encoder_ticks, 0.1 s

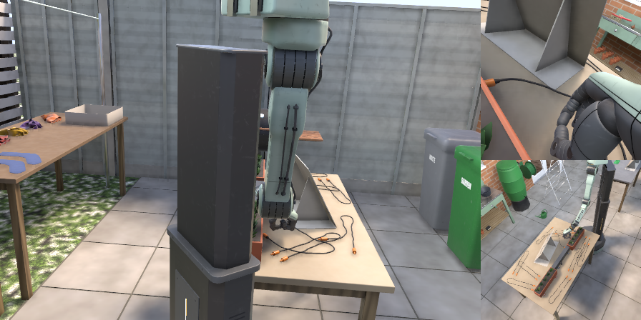R joints -57 12 67 -34 -54 84, 453 440 37, 4 27 -96, 99 -13 0, 0, tips 22 46 128, 25 63 130, 8 53 88, -13 48 78. Torso joints 831. Base. Camera -527 -732 803, 52 80 -30, 84 -53 5
1396,2180,2815,1660,1436,3008,0,22,46,128,25,63,130,8,53,88,-13,48,78,831,0,0,2048

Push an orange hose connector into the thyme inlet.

1420,2161,2833,1723,1512,2893,14,22,31,126,22,84,130,8,53,88,-13,48,80,831,0,0,2048
